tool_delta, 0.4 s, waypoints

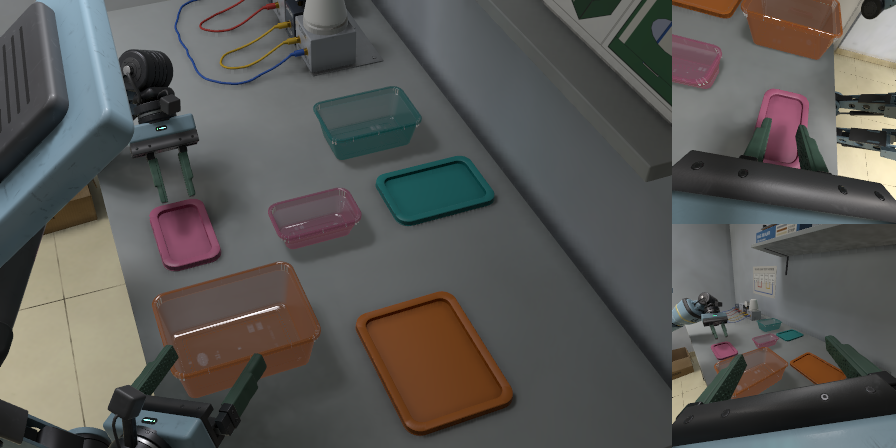R -141 777 572, 39 7 92, 88 -32 -35, 110. L -267 970 1061, 25 71 -66, -94 0 -35, 35. Camera 1842, 0 70 71, 100 0 0

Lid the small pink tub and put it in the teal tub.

L498501506500500500500
